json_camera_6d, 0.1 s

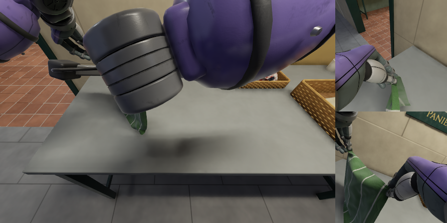R -72 -86 332, -21 29 93, 10 -94 32, 0, tips 14 44 124, 20 53 126, 3 47 125, -12 47 121. L -261 -207 437, 26 26 93, 92 21 -32, 0, tips 17 -46 125, 22 -56 127, 3 -51 127, -13 -47 122. Base. Head 0 49. Camera 463, 0 -66 -75
{"right": {"position": [-0.072, -0.086, 0.332], "rotation": [-0.973, -0.159, -0.167, 0.100, -0.943, 0.317], "gripper": 0.000, "thumb": [0.014, 0.044, 0.124], "index": [0.020, 0.053, 0.126], "middle": [0.003, 0.047, 0.125], "ring": [-0.012, 0.047, 0.121]}, "left": {"position": [-0.261, -0.207, 0.437], "rotation": [0.279, -0.941, 0.189, 0.924, 0.210, -0.320], "gripper": 0.000, "thumb": [0.017, -0.046, 0.125], "index": [0.022, -0.056, 0.127], "middle": [0.003, -0.051, 0.127], "ring": [-0.013, -0.047, 0.122]}, "base": [0.000, 0.000, 0.000], "head": [0.001, 0.850]}

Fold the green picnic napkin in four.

{"right": {"position": [-0.060, -0.088, 0.341], "rotation": [-0.973, -0.160, -0.168, 0.101, -0.943, 0.316], "gripper": 0.000, "thumb": [0.017, 0.058, 0.119], "index": [0.020, 0.041, 0.122], "middle": [0.004, 0.043, 0.124], "ring": [-0.012, 0.047, 0.121]}, "left": {"position": [-0.249, -0.209, 0.447], "rotation": [0.278, -0.942, 0.188, 0.924, 0.209, -0.319], "gripper": 0.000, "thumb": [0.017, -0.062, 0.119], "index": [0.020, -0.041, 0.121], "middle": [0.005, -0.043, 0.123], "ring": [-0.013, -0.048, 0.122]}, "base": [0.000, 0.000, 0.000], "head": [0.002, 0.849]}
